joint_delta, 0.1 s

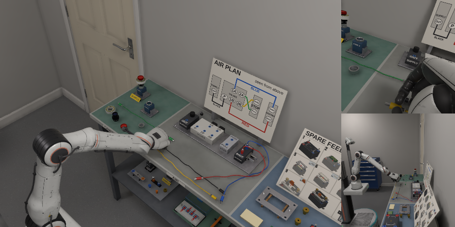R joints 7 13 116 63 26 -66, 677 53 45, 10 37 -93, 100 -3 10, 0, tips 25 50 155, 26 77 157, 10 62 97, -14 59 86, -30 57 78. Torso joints 430. Base. Camera -126 -820 1307, 55 50 -66, 67 -75 -1

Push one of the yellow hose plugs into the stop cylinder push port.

R470458471279493687500t500507497i501494497m500500498r500501498l500500498 B500500500
